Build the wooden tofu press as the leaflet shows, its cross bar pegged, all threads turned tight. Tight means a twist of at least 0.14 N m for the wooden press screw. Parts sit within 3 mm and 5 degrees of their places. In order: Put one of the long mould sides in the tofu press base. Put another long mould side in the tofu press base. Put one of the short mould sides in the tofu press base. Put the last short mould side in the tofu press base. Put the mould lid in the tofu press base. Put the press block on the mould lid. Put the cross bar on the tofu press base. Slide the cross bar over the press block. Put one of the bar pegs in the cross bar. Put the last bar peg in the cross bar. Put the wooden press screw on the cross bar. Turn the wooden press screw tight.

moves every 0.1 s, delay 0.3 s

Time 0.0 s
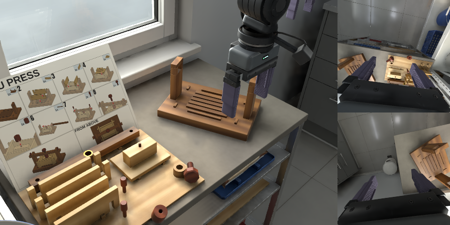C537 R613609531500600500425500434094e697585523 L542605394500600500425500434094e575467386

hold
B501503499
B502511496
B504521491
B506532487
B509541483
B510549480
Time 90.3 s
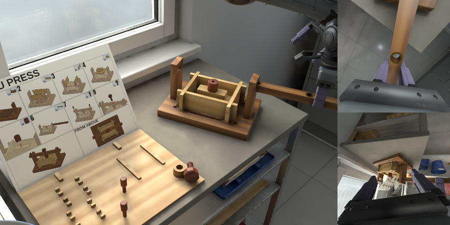C537 R622642527429566478552529420094e715565491 L618655468500600501541500591029e547566472

hold
L499500501
L493499504
L485499507
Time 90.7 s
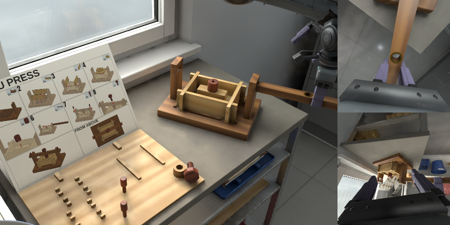C537 R622642527429566478552529420094e715565491 L618655468500600501541500591029e547566472

L477500510
L473500512
L473499512
L473500512
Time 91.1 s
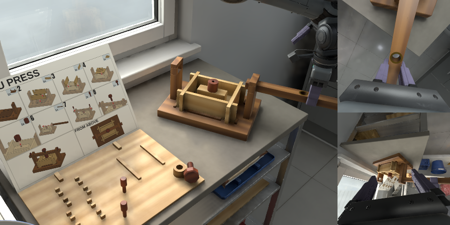C537 R622642527429566478552529420094e715565491 L613655470500600501541500591029e544565473

L473500512
L472499512
L473499513
L473500513e478489501
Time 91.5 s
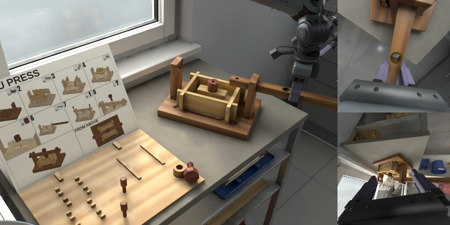C537 R622642527428566478552529420094e715565491 L601655475500600501541500591029e532563473

L473500512
L473500512
L476499510
L482499508
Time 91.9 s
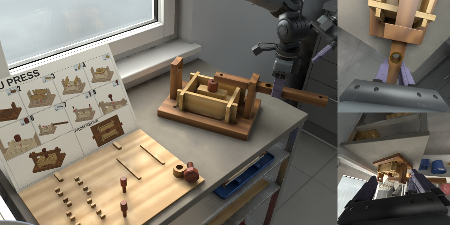C537 R622642527428566478552529420094e715565491 L587655482500600501541500591029e519557473

L490500505
hold
hold
hold
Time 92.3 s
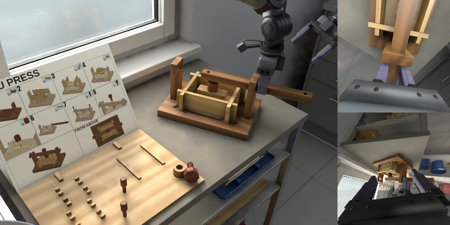C537 R622642527428566478552529420094e715565491 L579655485500600501541500591029e514555472

L500500500500500500540
L500500500500500500540
L500500500500500500540
L500499500500500500540
L499499500500500500540
L499500500
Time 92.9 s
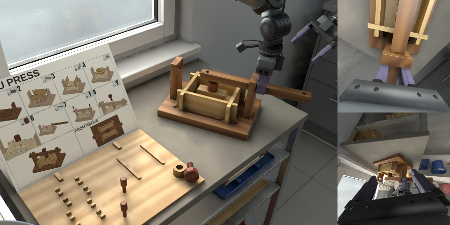C537 R622642527429566478552529420094e715565491 L579655485500600501541500591036e513555471

hold
hold
hold
hold
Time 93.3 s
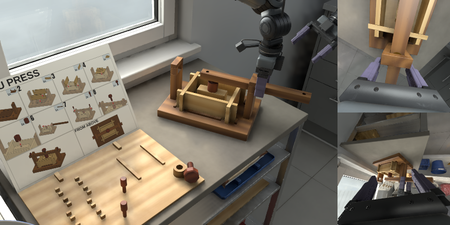C537 R622642527429566478552529420094e715565491 L579655485500600501541499591069e513555471

hold
hold
L493500503
L485500507
L475500511
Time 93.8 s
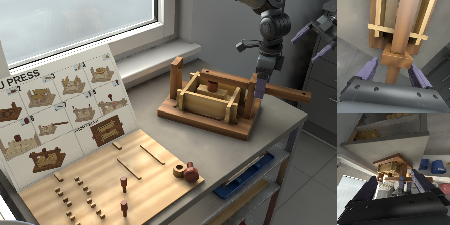C537 R622642527429566478552529420094e715565491 L579655485500600501541500591083e513555471

L469500514
L466500515
L465500516
L465500516e482486495
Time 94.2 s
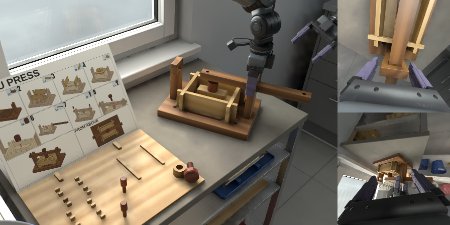C537 R622642527429566478552529420094e715565491 L571655489500600501541500591083e508553470

L467500515
L474500512
L482500508
L491500504
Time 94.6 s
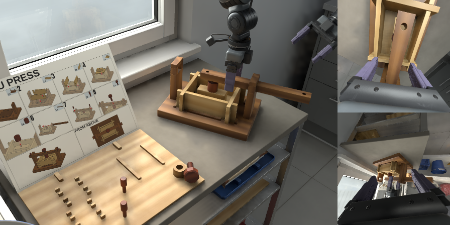C537 R622642527428566478552530420094e715565491 L554655496500600500541500591083e498546467

hold
L500500500
hold
hold
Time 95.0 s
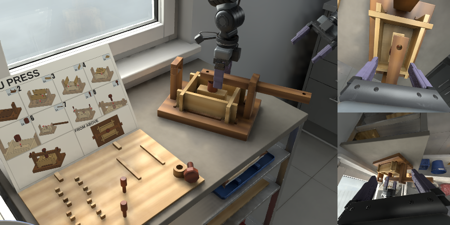C537 R622642527428566478552529420094e715565491 L549655499500600501541500591083e496545466

L500500500500500500460
L500500500500500500460
L500500500500500500460
hold
L500500500500500500460
L500500500500500500460
L500500500500500500460
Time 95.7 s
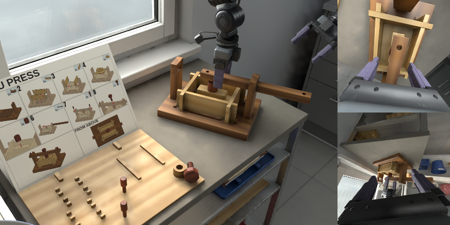C537 R622642527429566478552529420094e715565491 L549655499500600501541499591072e496545466

L500500500500500500460
L500500500500500500466
hold
hold
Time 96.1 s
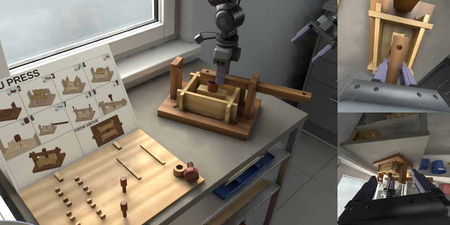C537 R622642527429566478552529420094e715565491 L549655499500600501541499591029e496545466

hold
L494500503
L487499506
L481499509
L478499510
L477499511
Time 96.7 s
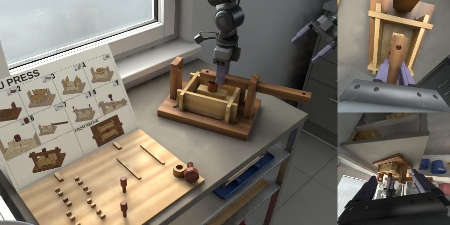C537 R623642527429566478552529420094e715565491 L548655499500600500541500591029e496544466

L478499510
L481499509
L485500507
L492500504
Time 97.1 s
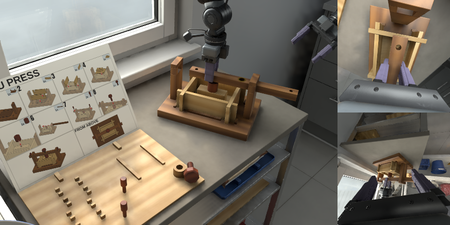C537 R622642527429566478552529420094e715565491 L537655504499600501541500591029e492541464

hold
L500499500
hold
hold
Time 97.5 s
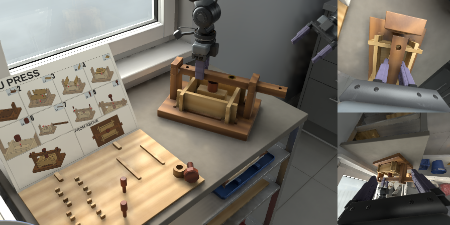C537 R622642527429566478552529420094e715565491 L532655506500600501541499591029e491541463

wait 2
L498500501
L496499502
L496499502
L498499501
L499499499
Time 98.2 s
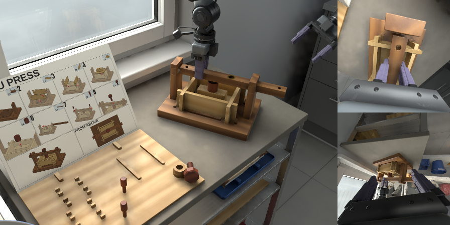C537 R622642527429566478552529420094e715565491 L531655507500600501541500591029e491540463

L499498499
L500498501
L500499502
L500501502
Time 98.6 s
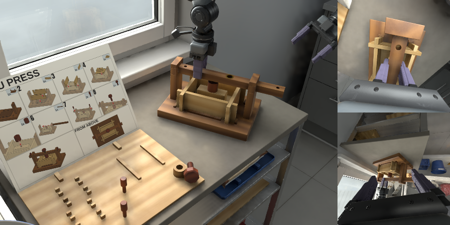C537 R622642527429566478552529420094e715565491 L530655507499600501541499591029e490540463

L499502501
L499502500
L498501499
L497499499
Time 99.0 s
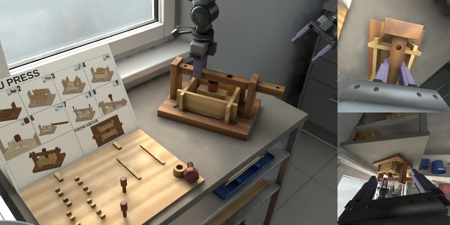C537 R622642527429566478552529420094e715565491 L530655507499600501541500591029e491540463

L497499501
hold
hold
L500499500
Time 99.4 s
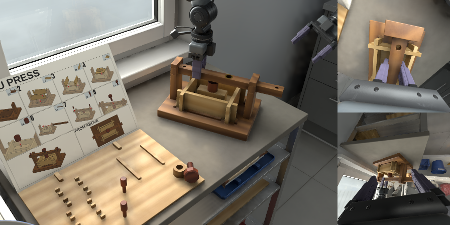C537 R622642527429566478552529420094e715565491 L530655507500600501541499591029e490540463

hold
L499499500
L493500503
L487500506
L483499508e498494502
L482500509
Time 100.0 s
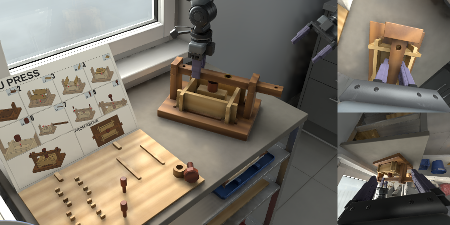C537 R623642527429566478552529420094e715565491 L528655508500600501541500591029e490540463

L482499508
L485499507
L492500504
hold
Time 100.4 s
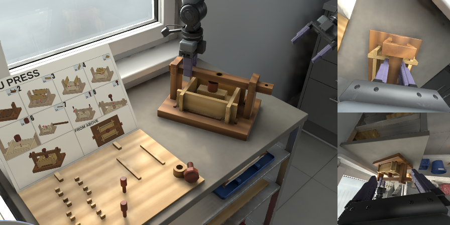C537 R622642527429566478552529420094e715565491 L521655511500600501541500591029e490538463

hold
L500500500500500500513
hold
hold
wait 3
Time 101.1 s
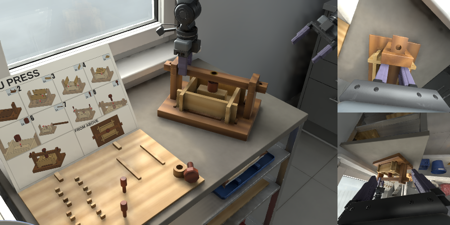C537 R622642527429566478552529420094e715565491 L518655512500600501541500591029e489538463

hold
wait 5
L500490500500500500495
L500479499
L496467494
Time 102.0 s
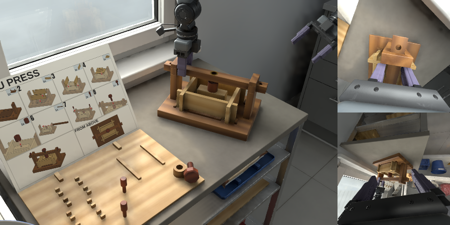C537 R622642527429566478552529420094e715565491 L518655512500600501541499591042e489538463

L493461485500499500500
L487470472
L483484461499499499500
L481497454e478490463
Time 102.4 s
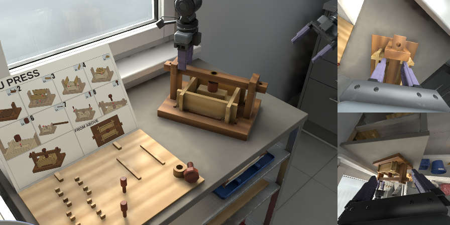C537 R623642527429566478552529420094e715565491 L518646511500600501541499591042e485533461

L480504453499499500500
L480507453500498500500
L480509453
L479509453500499500500
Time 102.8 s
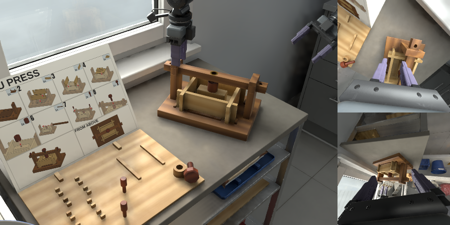C537 R622642527428566478552529420094e715565491 L511638496500600501540499592037e474526446

L480508454
L480508454499499500500
L480508454499498500500
L479507455
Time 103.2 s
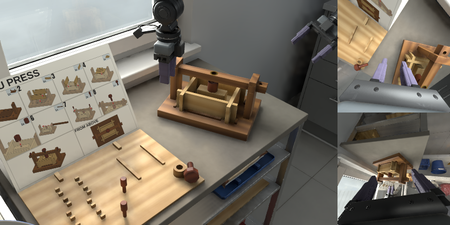C537 R622642527428566478552529420094e715565491 L501642472500600501537499593037e467524422

L480507454500499500500
L480508453
L480508453500499500500
L479508454500498500500
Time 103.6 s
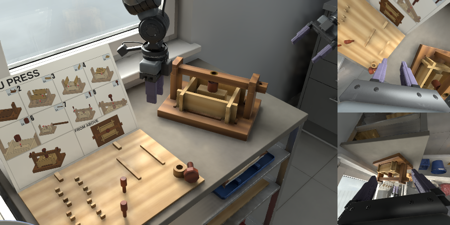C537 R622642527429566478552529420094e715565491 L493645454500600500536500593037e466522408

L480508454
L480508455500499500500
L480510456
L483516461500499500500
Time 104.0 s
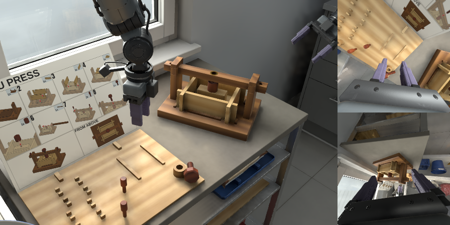C537 R622642527428566478552529420094e715565491 L483649431500600500534500594037e469517387

L486523468
L490528478500499500500e500515506
L495530487
L499526493
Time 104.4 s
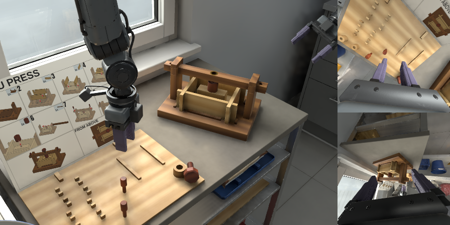C537 R622642527429566478552529420094e715565491 L474655412500600500532500595037e471517382

L499519499
L499510500
L500503500
hold
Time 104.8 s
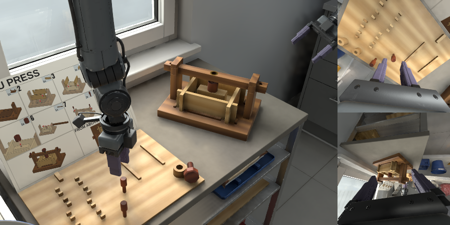C537 R622642527429566478552529420094e715565491 L473667407501600500532500595037e471525387

hold
hold
L500506500501500500500
L499513500
L500518500
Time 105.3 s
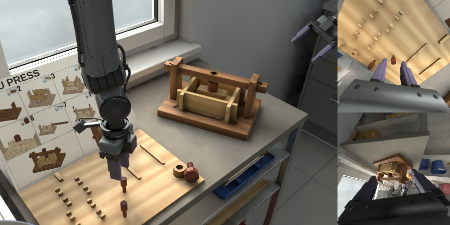C537 R622642527429566478552529420094e715565491 L472669407500600500532500595037e471526388

L500519500500500501500
L500518500
L500514500
L500508500
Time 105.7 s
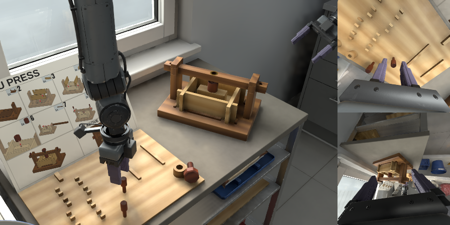C537 R622642527429566478552529420094e715565491 L472674407500600500532499595037e471530391

hold
hold
hold
L500500500500500500463
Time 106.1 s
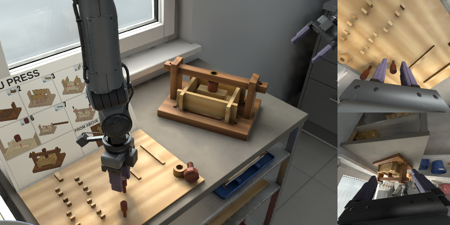C537 R622642527429566478552529420094e715565491 L472680407500600500532500595037e472535394

hold
hold
hold
hold
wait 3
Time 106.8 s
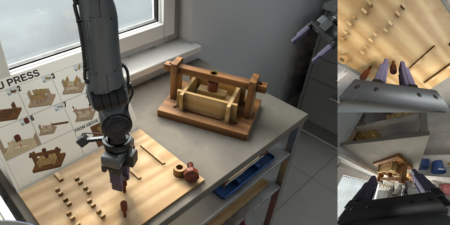C537 R622642527429566478552529420094e715565491 L472680407500600500532500595023e472535394

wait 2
L500491500
L500481502
L501473508
L505470518
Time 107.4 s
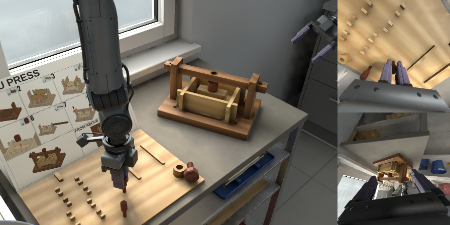C537 R623642527429566478552529420094e715565491 L473679407500600500532500595015e472534393

L509473531
L512479540500501499500
L513483546
L514484547500501500500e495499519
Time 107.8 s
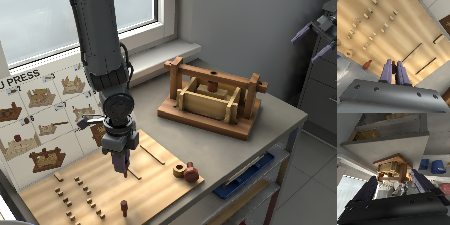C537 R622642527428566478552529420094e715565491 L474667412499600500532500595015e471527389

L514483546e495500522
L513483546500502500500e497504520
L513484546e497505523
L514484546
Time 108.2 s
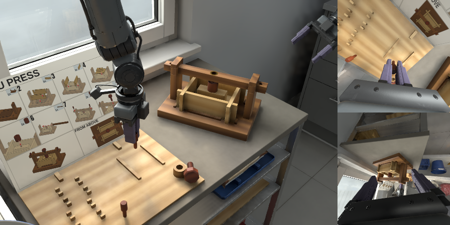C537 R622642527429566478552529420094e715565491 L480658435500600501533499594015e469525395

L514484547500501500500
L514484546
L513483546499501500500
L513483546499502500500
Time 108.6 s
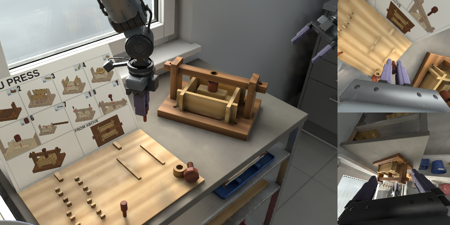C537 R622642527429566478552530420094e715565491 L486652453500600501535499594015e468526403

L513484546
L513484546500501500500
L514484546500501500500
L513484546500501500500e509497540
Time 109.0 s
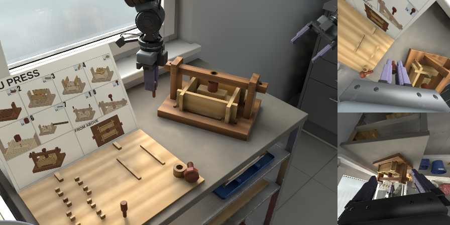C537 R622642527429566478552529420094e715565491 L491644474500600500537500593015e468528418

L513483546500501500500
L513483546500502500500
L514485546
L513488543
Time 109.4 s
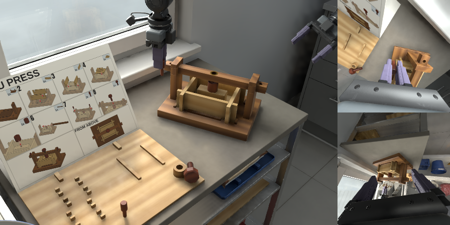C537 R622642527429566478552529420094e715565491 L497637494500600500538500592015e471529435

L510502534500501501500
L507516523
L504521511
L501518503
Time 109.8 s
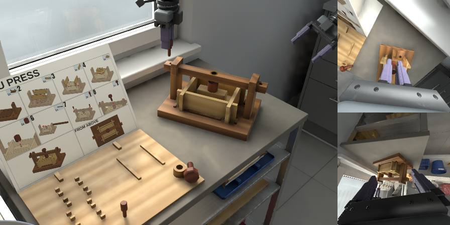C537 R622642527429566478552530420094e715565491 L503632515499600500540500592015e480529455

L499510500
hold
hold
hold
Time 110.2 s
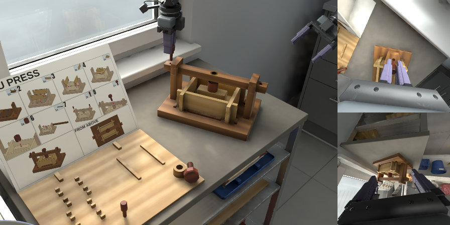C537 R622642527429566478552529420094e715565491 L504639518499600500541500591015e484533459

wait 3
L500502500
L500504500500500499500
L501506500
L501506501
L501505501
